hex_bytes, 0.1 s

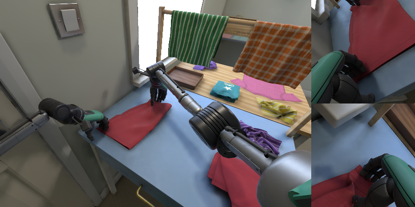R 17 473 587, -9 97 -23, 32 25 91, 45, tips 15 18 124, 21 77 125, 4 79 125, -12 76 122, -28 78 110. L -216 481 369, -3 100 -4, -51 -5 -86, 50, tips 15 -14 125, 21 -79 126, 4 -79 125, -13 -80 122, -28 -82 109. Base. Head -20 32. Camera 1281, 3 64 77, 100 -5 0

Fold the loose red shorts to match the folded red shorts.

7ED8097D27BC80C83CFFF80E85C7D88007BC7EC8007D77F38007E08018007E08008008008008008008007C2800800800800800800800800800800800800800800800800800800800800
